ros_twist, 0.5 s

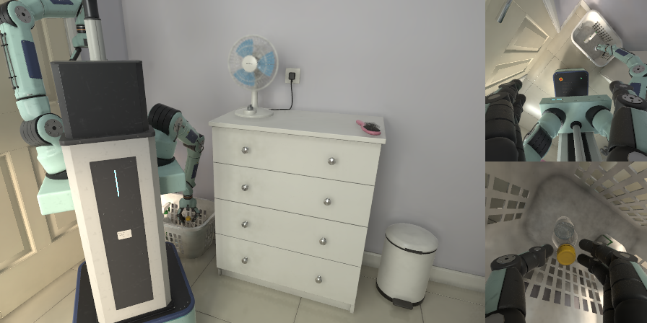R 540 -396 204, 13 1 -99, 32 95 5, 45, tips 0 -35 176, 15 32 178, -15 32 178. L 445 48 1174, 0 0 -100, 0 -100 0, 152, tips 0 92 177, 15 -91 178, -15 -91 178. Camera -1268 -13 1298, 86 -37 -35, -39 -92 0

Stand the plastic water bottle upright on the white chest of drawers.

right_twist: {linear: {x: 0.000, y: -0.001, z: -0.002}, angular: {x: 0.00, y: 0.00, z: 0.00}}
right_gripper: {position: 0.036}
right_thumb: {thumb_x: 0.000, thumb_y: 0.008, thumb_z: 0.001}
right_index: {index_x: 0.000, index_y: -0.010, index_z: 0.001}
right_middle: {middle_x: 0.000, middle_y: -0.010, middle_z: 0.001}
left_twist: {linear: {x: 0.000, y: 0.000, z: 0.000}, angular: {x: 0.00, y: 0.00, z: 0.00}}
left_gripper: {position: 0.152}
left_thumb: {thumb_x: 0.000, thumb_y: 0.000, thumb_z: 0.000}
left_index: {index_x: 0.000, index_y: 0.000, index_z: 0.000}
left_middle: {middle_x: 0.000, middle_y: 0.000, middle_z: 0.000}
